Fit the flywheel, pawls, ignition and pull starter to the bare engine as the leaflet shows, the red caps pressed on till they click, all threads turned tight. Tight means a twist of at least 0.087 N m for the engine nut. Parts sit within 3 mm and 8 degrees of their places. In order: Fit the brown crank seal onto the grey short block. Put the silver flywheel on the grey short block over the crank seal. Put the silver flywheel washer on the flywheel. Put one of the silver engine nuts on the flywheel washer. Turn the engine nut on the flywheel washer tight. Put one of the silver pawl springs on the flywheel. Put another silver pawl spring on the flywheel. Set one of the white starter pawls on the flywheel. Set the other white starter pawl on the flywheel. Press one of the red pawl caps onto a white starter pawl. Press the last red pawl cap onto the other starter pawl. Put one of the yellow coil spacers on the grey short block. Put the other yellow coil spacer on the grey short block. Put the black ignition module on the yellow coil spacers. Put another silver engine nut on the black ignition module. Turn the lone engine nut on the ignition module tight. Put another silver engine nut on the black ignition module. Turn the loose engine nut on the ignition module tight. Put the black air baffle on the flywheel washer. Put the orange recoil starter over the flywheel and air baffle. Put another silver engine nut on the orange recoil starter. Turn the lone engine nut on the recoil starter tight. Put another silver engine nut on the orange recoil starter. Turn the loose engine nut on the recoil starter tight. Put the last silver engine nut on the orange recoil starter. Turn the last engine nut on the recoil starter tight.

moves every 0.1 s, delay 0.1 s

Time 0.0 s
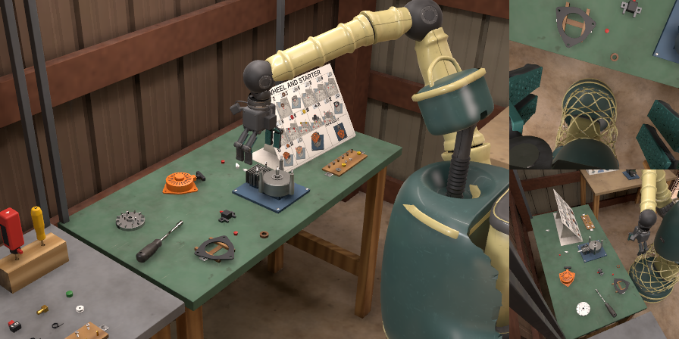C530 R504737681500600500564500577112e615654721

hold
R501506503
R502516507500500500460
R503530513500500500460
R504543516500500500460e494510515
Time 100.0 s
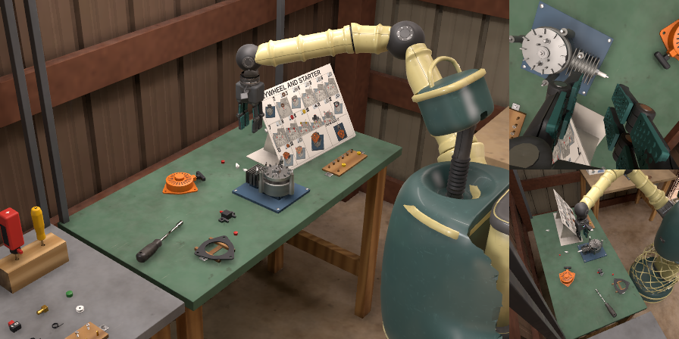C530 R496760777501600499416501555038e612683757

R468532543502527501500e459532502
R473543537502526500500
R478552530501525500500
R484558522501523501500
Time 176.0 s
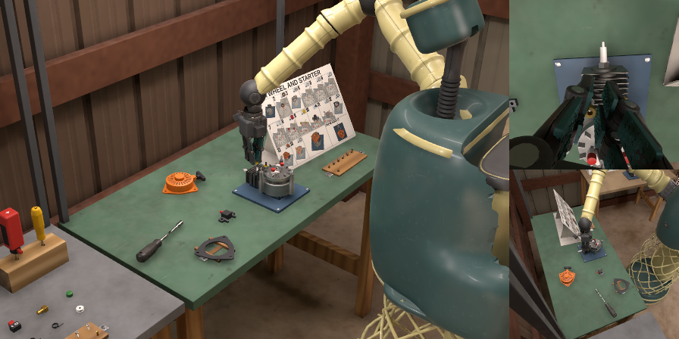C530 R500789770500600500585500552013e593655778

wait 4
R500500500
hold
hold
hold
R501500498
R502501496
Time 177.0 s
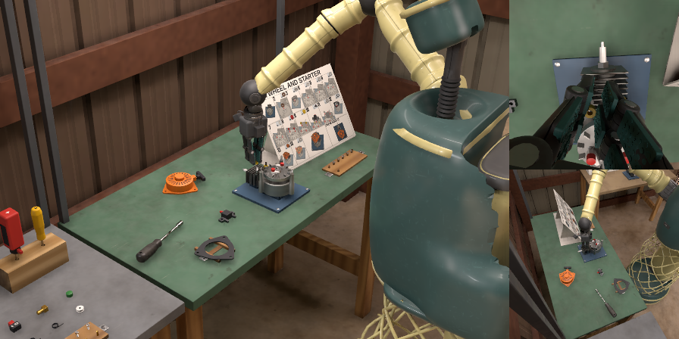C530 R500789770500600500586500552013e593655778

R503502495
R502502496
R501502498
R500503499
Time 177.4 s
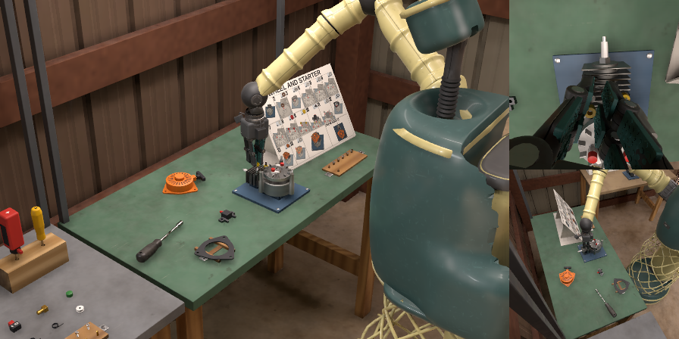C530 R501790768500600500586500552013e593655777

R500503500
R500503500
R500504500
R500505500
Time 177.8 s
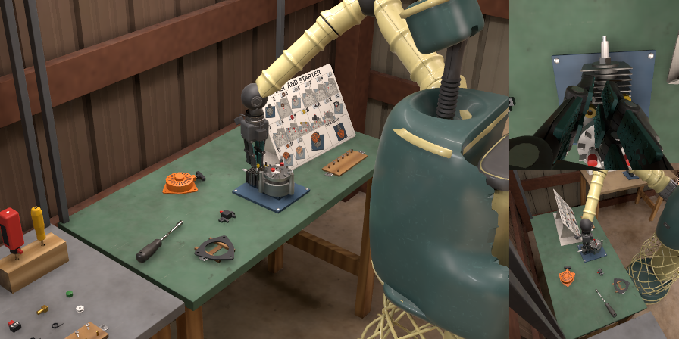C530 R501791768500600500586500552013e592655777

R500506500
R500506499
R500505499
R500505500
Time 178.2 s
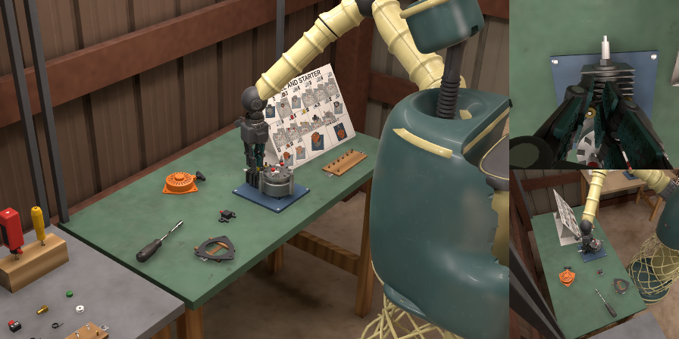C530 R501794768500600500586500552013e591656777

R500505500e499505502
R500505500e499505502
R500505500e498503501
R500504499e498502500
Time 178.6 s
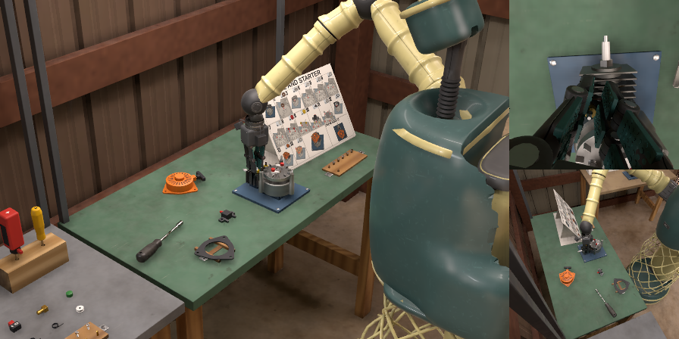C530 R501796768500600500586500552013e590658778

R500503499e499501500
Re499501500
R500500500
hold
hold
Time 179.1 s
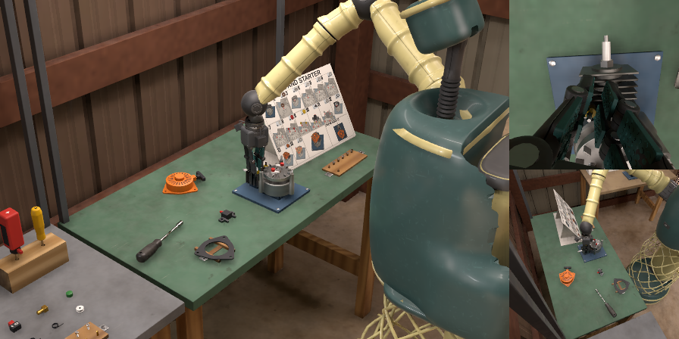C530 R501797768500600500586500552013e589659778

hold
hold
hold
R500500499500500500510
R500500499500500500505
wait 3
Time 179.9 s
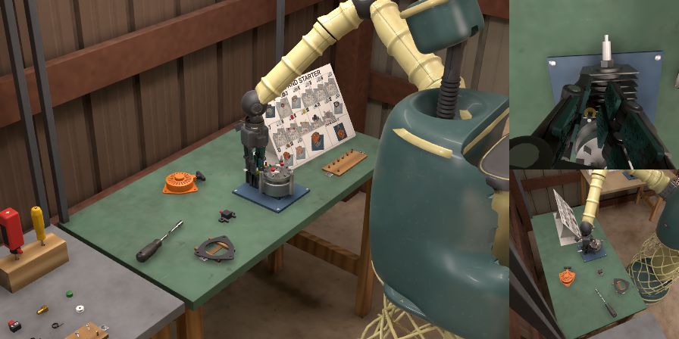C530 R501797768500600500586500552018e589659778

hold
R500495500
R500485500
R499474499
R498464497501499500500e513482496
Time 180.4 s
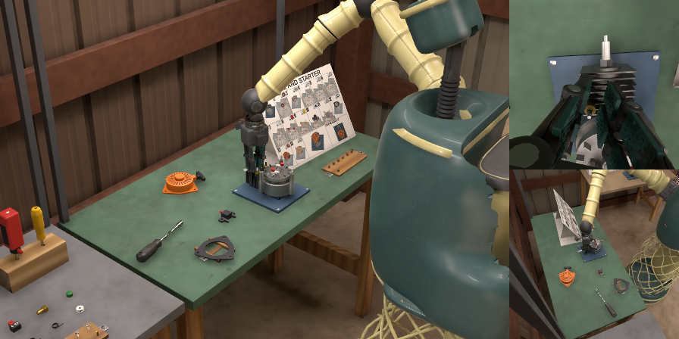C530 R501794768500600499586500552018e591657778

R494464488500497500522
R485473475500495500500
R477488462500492500500e479494484
R472501454500490499500e469502483
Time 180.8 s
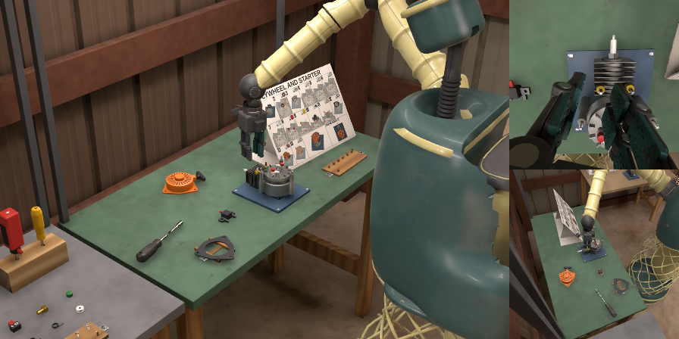C530 R498780763500600500583500555039e593650774

R472512453500489499500e463508483
R472519454500489500500e461512482
R474525456500489501500e461516483
R475530458500489501500e461520483
